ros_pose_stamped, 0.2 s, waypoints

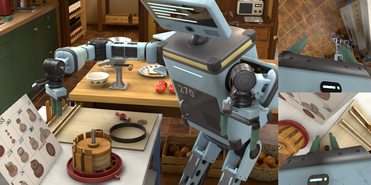R 555 -392 180, 1 1 -100, 1 -100 -1, 30. L 306 411 310, -1 0 -100, 0 -100 0, 110. Base. Camera 1270 1205 944, -55 -75 -37, -81 59 0
right_pose: {position: {x: 0.5551, y: -0.3922, z: 0.1804}, orientation: {x: -1.000, y: -0.006, z: -0.006, w: 0.004}}
right_gripper: {position: 0.0298}
left_pose: {position: {x: 0.3061, y: 0.4110, z: 0.3103}, orientation: {x: 1.000, y: 0.000, z: -0.003, w: 0.000}}
left_gripper: {position: 0.1100}
base: {forward: 0.0000, left: 0.0000, turn_left: 0.000}

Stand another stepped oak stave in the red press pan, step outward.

right_pose: {position: {x: 0.5433, y: -0.4528, z: 0.1823}, orientation: {x: -0.996, y: -0.094, z: -0.007, w: 0.000}}
left_pose: {position: {x: 0.3061, y: 0.4108, z: 0.3101}, orientation: {x: 1.000, y: 0.000, z: -0.003, w: 0.000}}
base: {forward: 0.0001, left: 0.0001, turn_left: 0.000}
